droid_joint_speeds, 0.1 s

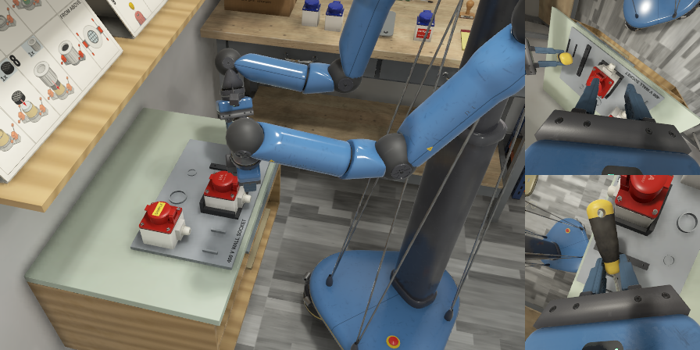R joints 31 4 98 29 -109 77, 434 -306 106, 12 47 -88, 98 -18 4, 26. L joints -23 29 81 27 -110 12, 512 -77 201, -20 -39 -90, 31 85 -43, 47. Torso joints 845. Base. Camera 868 694 1025, -33 -64 -69, -89 46 -1

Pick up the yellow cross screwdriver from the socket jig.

[0.20, -0.18, 0.10, 0.52, 0.20, 0.39, 1.00, -0.22, 0.16, -0.30, 0.29, 0.18, -0.02, 0.50, 0.000, 0.000, 0.000, 0.00]
